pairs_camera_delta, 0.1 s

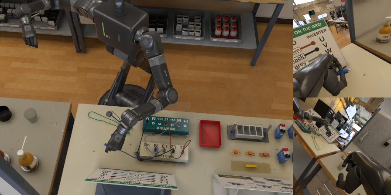R -651 -300 1905, 14 82 56, 31 50 -81, 10, tips 18 29 106, 17 65 108, 6 43 74, -10 40 66, -22 39 60. L -206 263 1718, -39 44 81, 31 -77 56, 1, tips 18 -35 106, 19 -56 107, 7 -45 63, -10 -44 55, -22 -42 50. Base. Camera 1716, 1 -53 -85

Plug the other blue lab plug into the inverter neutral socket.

R: position x=+0 y=+0 z=+0 rotation rx=-0.1 ry=+0.0 rz=+0.0 thumb thumb_x=+0 thumb_y=+0 thumb_z=+0 index index_x=+0 index_y=+0 index_z=+0 middle middle_x=+0 middle_y=+0 middle_z=+0 ring ring_x=+0 ring_y=+0 ring_z=-1 little little_x=+0 little_y=+0 little_z=+0 | L: position x=+26 y=-21 z=-12 rotation rx=-7.0 ry=+5.5 rz=+3.4 grip=-1 thumb thumb_x=+2 thumb_y=-14 thumb_z=-7 index index_x=+3 index_y=+13 index_z=-8 ring ring_x=+0 ring_y=+0 ring_z=+0 little little_x=+1 little_y=+0 little_z=+0
